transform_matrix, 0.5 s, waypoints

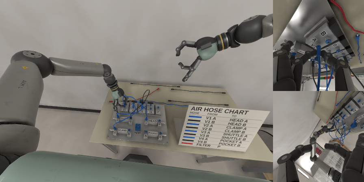R 557 -153 1313, 20 76 -62, -67 -35 -65, 30, tips 0 -25 129, 23 103 129, 0 23 131, -23 102 129. L 504 144 940, -28 -38 -88, 71 -70 8, 6, tips 0 14 144, 23 -77 145, 0 -10 146, -23 -77 145. Base. Head 6 49. Camera 131 7 1554, 65 7 -76, 10 -99 0
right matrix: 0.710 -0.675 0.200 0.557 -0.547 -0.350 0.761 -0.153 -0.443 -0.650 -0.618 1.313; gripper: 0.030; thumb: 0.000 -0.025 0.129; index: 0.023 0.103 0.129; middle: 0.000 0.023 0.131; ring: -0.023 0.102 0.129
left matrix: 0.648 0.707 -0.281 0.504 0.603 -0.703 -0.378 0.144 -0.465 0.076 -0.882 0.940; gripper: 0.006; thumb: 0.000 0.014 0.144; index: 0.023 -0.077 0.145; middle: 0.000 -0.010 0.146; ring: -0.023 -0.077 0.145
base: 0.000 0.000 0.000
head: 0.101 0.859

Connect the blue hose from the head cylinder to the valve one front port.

right matrix: 0.710 -0.675 0.200 0.558 -0.547 -0.350 0.761 -0.152 -0.444 -0.649 -0.618 1.313; middle: 0.000 0.024 0.131; ring: -0.023 0.102 0.130
left matrix: 0.645 0.710 -0.284 0.505 0.606 -0.701 -0.375 0.144 -0.465 0.070 -0.883 0.942; gripper: 0.000; thumb: 0.000 -0.010 0.132; index: 0.023 -0.078 0.145; middle: 0.000 0.027 0.121; ring: -0.023 -0.078 0.145
head: 0.102 0.856
